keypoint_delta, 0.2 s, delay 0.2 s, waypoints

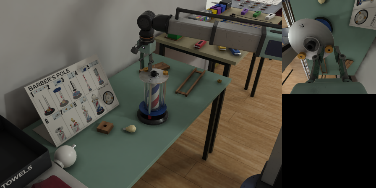R 26 629 1158, 0 100 0, -84 0 54, 32. Base. Camera 893, 0 56 83, 100 0 0

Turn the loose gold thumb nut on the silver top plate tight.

R500499500474500502526500498 B500500500
